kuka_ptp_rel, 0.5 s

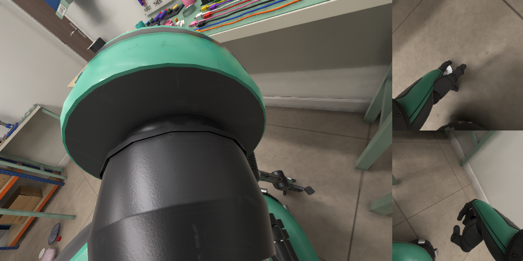R joints -5 18 -14 142 -11 -93 40, 348 -201 451, -33 1 -94, 88 -35 -31, 5, tips 18 32 106, 18 61 108, 7 44 74, -10 40 66, -21 39 60. L joints 27 8 -13 25 9 -19 55, 242 245 40, -36 -42 -83, -53 -65 55, 6, tips 69 -88 86, 35 -146 93, 3 -72 137, -23 -148 94, -50 -124 82. Torso joints 5. Base. Head 80 49. Camera 224 77 980, -28 65 -71, 84 -18 -50

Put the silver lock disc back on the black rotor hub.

R: GRIP(5.4)
L: PTP_REL {A1 -0.08, A2 -0.40, A3 0.07, A4 -0.49, A5 -0.98, A6 0.52, A7 0.80}
L: GRIP(6.5)
L: SET_middle({middle_x 0.0, middle_y -0.2, middle_z 0.0})
